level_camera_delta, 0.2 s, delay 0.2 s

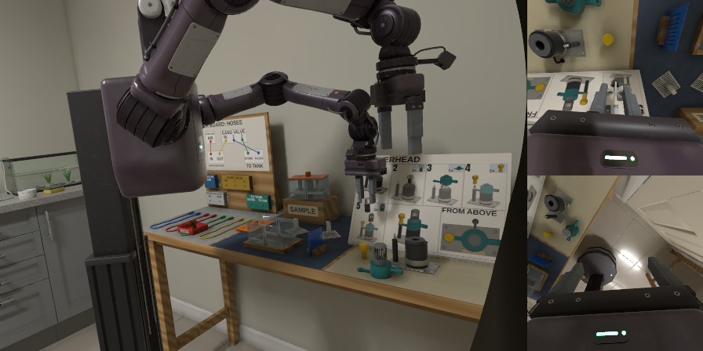R 245 66 660, 0 100 0, 6 0 -100, 110. L 283 255 1037, 0 100 0, -72 0 70, 25. Base. Camera 412, -1 15 99, 100 10 0

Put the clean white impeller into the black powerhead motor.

R499500500500500500500 L499499500500500500494 B554463424
